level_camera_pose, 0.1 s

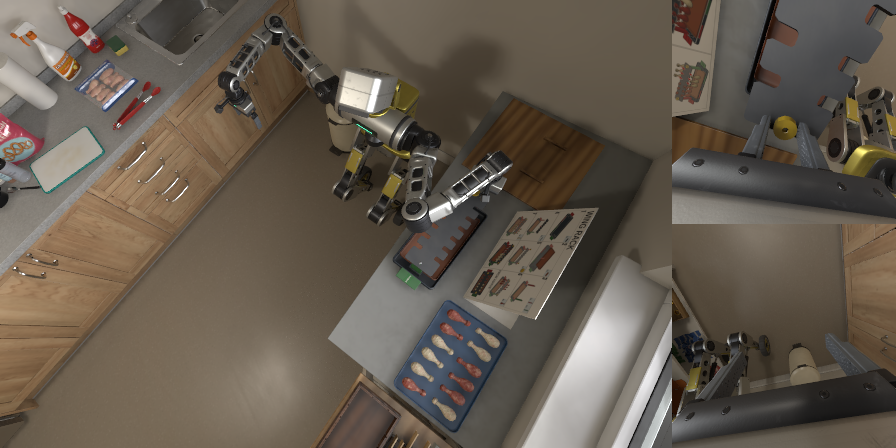R -468 1103 856, 0 100 0, -78 0 63, 110. L 409 1114 490, 0 100 1, -86 -1 51, 37. Base. Camera 1281, -9 94 32, 100 9 0
R383776464500600500422500563110 L602778372500600501414499551037 B500500500

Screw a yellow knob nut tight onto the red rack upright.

L602778373500600500400500502037
